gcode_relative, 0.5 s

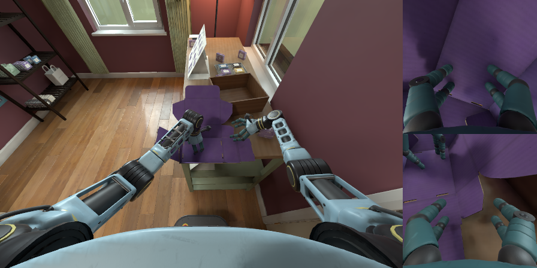R 584 -190 861, 17 74 -65, 98 -22 1, 82, tips 18 -49 131, 19 49 131, -19 49 131, -19 -49 131. L 498 35 837, 0 0 -100, -89 -45 0, 59, tips 19 38 131, 19 -37 131, -19 -37 131, -19 37 131. Base. Head 0 54. Camera 123 -1 1477, 58 0 -81, 0 -100 0

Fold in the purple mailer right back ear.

T1 G91 G1 X-80.1 Y22.8 Z1.3 A0.4 B-0.1 C0.2 S80.5
T1 M100 (index) 0.0 -1.6 -0.3
T2 G91 G1 X0.0 Y0.0 Z0.0 A0.0 B0.0 C0.0 S58.3
